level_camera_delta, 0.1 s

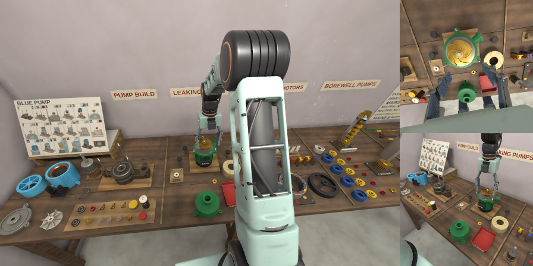R 41 570 565, 0 100 -1, 98 0 22, 89. Base. Camera 779, 0 66 75, 100 0 0

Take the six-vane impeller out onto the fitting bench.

R486495533501507500500 B500500500
